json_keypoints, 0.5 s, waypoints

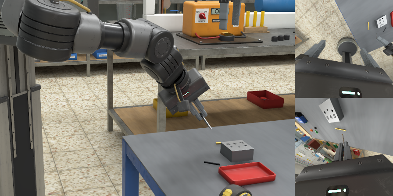R 563 -27 96, 25 63 -74, -67 -44 -60, 5. L 550 218 299, 0 0 -100, 0 -100 0, 110. Camera 930 -1075 467, -42 86 -29, 89 45 2
{"right": {"points": [532.3, -102.6, 184.7, 571.0, -22.1, 103.7, 554.5, -32.8, 88.9]}, "left": {"points": [550.5, 217.9, 419.3, 550.5, 152.9, 299.3, 550.4, 282.9, 299.3]}}

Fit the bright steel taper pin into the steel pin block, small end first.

{"right": {"points": [620.6, -132.3, 188.5, 644.6, -50.1, 103.8, 624.9, -49.9, 100.8]}, "left": {"points": [550.6, 217.6, 419.3, 550.6, 152.6, 299.3, 550.6, 282.6, 299.3]}}
